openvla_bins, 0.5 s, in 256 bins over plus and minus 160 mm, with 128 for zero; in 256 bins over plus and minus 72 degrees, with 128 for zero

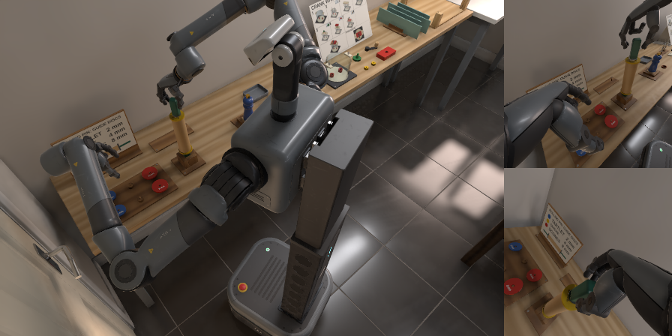R -282 -232 1257, 1 62 79, -86 -39 32, 43, tips 17 17 123, 26 76 125, 6 76 124, -13 40 66. L -442 -9 1133, 43 48 76, 36 68 -63, 46, tips 17 -3 123, 27 -89 125, 6 -44 75, -13 -40 66. Base. Camera 1974, -2 -62 -78

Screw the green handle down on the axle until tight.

128 128 127 128 111 106 74 128 132 128 128 122 128 128 123 128 128 128 128 128 128 128 128 128 128 124 128 128 128 128 128 128 128 128 128 128 128 128 128 128 128
